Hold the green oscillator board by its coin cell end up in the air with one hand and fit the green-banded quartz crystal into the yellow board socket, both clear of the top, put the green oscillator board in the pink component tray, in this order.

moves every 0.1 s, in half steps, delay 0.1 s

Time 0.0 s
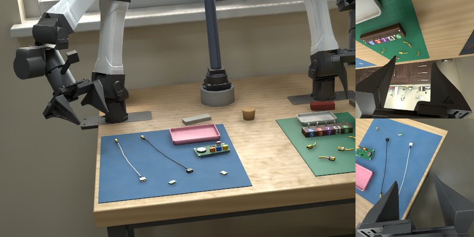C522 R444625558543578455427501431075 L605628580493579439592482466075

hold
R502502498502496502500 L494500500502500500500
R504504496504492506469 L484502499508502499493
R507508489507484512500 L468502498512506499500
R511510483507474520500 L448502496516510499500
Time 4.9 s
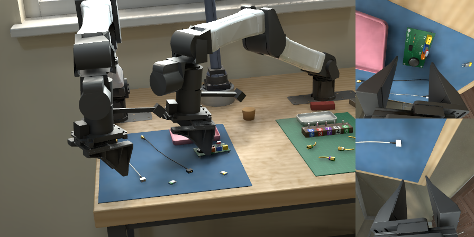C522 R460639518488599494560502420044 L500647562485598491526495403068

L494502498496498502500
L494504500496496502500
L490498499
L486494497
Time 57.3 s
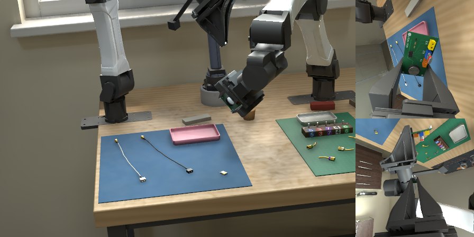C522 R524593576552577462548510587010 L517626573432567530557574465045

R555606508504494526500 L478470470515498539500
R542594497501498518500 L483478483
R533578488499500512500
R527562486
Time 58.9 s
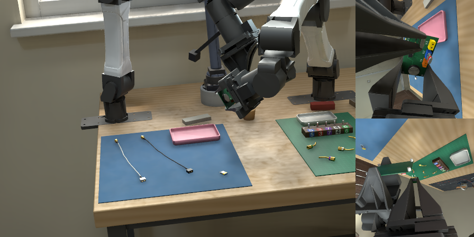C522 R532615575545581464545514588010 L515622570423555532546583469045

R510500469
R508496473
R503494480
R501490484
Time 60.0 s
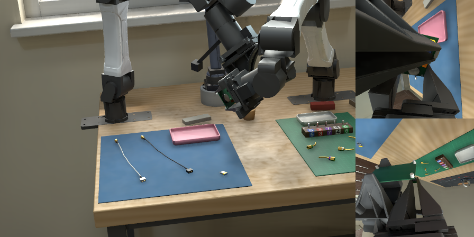C522 R534618573549578460546515587010 L515622570423555532546583469045

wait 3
R494502498498502502500 L500494500500498500500
R498496498500500500500 L498492500502498498500
R500496498
L498492500502496498500
hold
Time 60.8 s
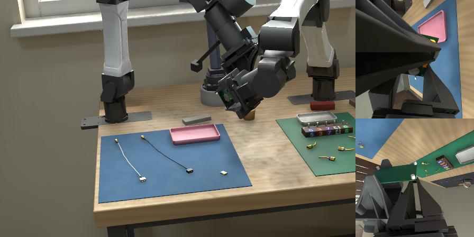C522 R534618573548578460546515587010 L514622570423555532546583469045

hold
R494498500
R490502505502500504500
R488502505
R486504507502500506500
R484504507
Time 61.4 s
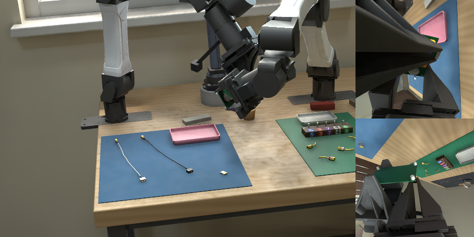C522 R534618573548578461546515587010 L514622570423555532547583470045

R482506507504500506500
R482506507505502508500
R481506509
R481506509505500508500
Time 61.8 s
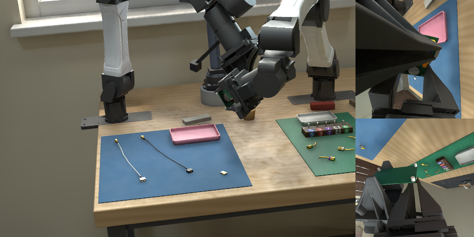C522 R533618573547579461546515587010 L514622570423555532547583470045

R481506509505500508500
hold
R481506509
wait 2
R471516512507502514500 L504490498
R461526517509502519500 L508488497
R448536524512502525500 L512486495498496498500
R436544529516502531500 L514484495
R426550533519502535500 L514482495498496498500
R417554538521502541500 L516480495
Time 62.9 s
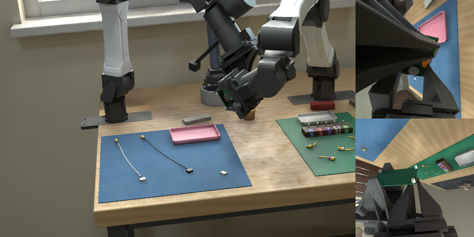C522 R532619574545581462546515588010 L515622570423555532547583471045

R411558541521504543500 L518480493
R405560543523504544500 L520478493498494498500
R407560543523504544500
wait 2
R401562545523504546500 L522478492
R393566550526504550500 L523476490498494496500
R385568552528504554500 L525476490
R382570555528504556500 L525476490500492496500
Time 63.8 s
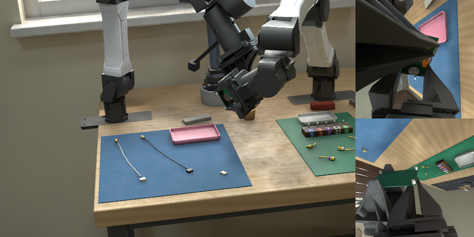C522 R531620575544582463545515588010 L515621570423555532547583472045

R380570555528504556500 L527474488
R378572557530504558500
R376572557
L527474488
hold
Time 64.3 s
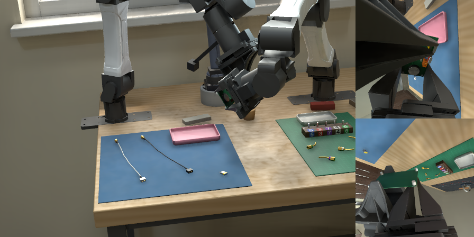C522 R531620575544582463545515588010 L515621570423555532547583472045

hold
R405556543523504546500 L521478490498494498500
R430542529516502533500 L516482493498496498500
R457524517509502519500 L510488497498498498500
R482508505505500508500 L504490500498498500500
R502492496498500496500 L500494500498500500500
R519478489493500488500 L496496502498502500500
R529468486491500483500 L494498504
R537462481488498479500 L492500505498502500500
hold
R531466484491500483500 L498498500
R519478489493500488500 L502496500
R508488493498500494500 L504494500498500500500
R504492496498500496500
L504494500
hold
L502494500498500500500
hold
R506490496498500496504
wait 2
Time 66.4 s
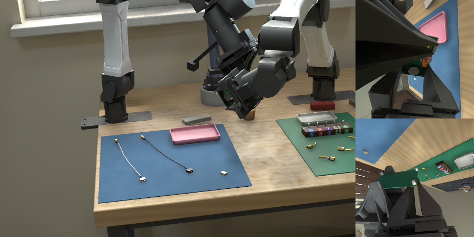C522 R531619574545581462546515588014 L514622570423555532547583471045

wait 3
R502480504500500494500 L500502502498502498500
R499470510 L500506502500502496500
R493460511502502494500 L500508502
R483450513 L500508502
R471438520502504496500 L500508500498502496500
R462424527502504496516
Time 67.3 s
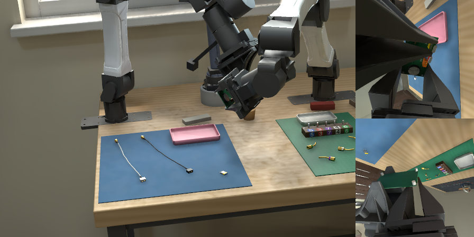C522 R530619575544582463546515588014 L514622571423555533547583471045

R453410519501508490500
R442400506501512482500
R423400487502520474500
R404408469504528470500 L498508502498504494500
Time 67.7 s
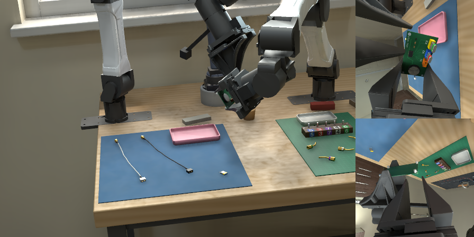C522 R525609577546580462548514587030 L514622571423555533547583471045

R389424456506534470500 L494510506491508491500
R383448456508536471500 L489512511485514487500
R383482464513538479500 L483514517477520482500
R383514468521538484500 L477518522470526478500
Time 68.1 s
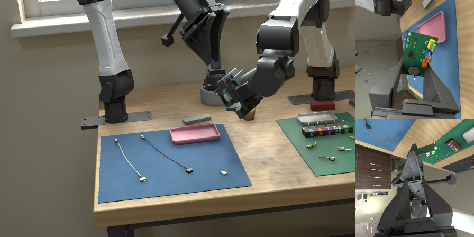C522 R510596568551571451565507576030 L514622571425558533548581467045

R389542466527540488500 L476524524466530472500
R393558462531542488500 L476530524462532471500
R393558462529544486500 L475536518458532471500
R395550463525544482500 L475544512456532473500
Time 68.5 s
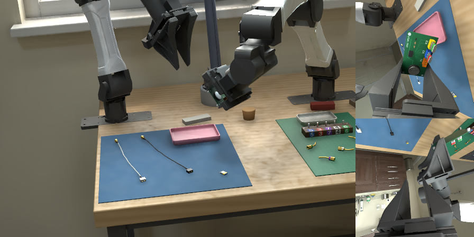C522 R492600560542573446580497560030 L509622575434568532549571449045

R397536461519544479500 L479554512458532471500
R399528457512544477500 L483558511460534469500
R400520453508542475500 L483558511458534469500
R402518447504542474500 L483556511458534471500
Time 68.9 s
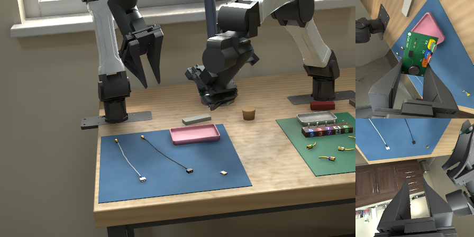C522 R475606553533576445592488538030 L504626579447580527546555430045

R402516443504544474500 L483552511456534471500
R402522441504544474500 L479548510454534475500
R404530443504542474500 L476550506454534477500
R406532445504542474500 L476550504452534477500
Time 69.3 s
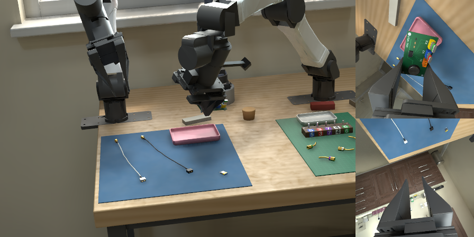C522 R458608546526574439596479516030 L501631583460590520539536416045

R422528453502536476500 L478554504452534477500
R441526462500528478500 L478556504452534477500
R466520472501518484500 L476554504452534479500
L476550502453534483500
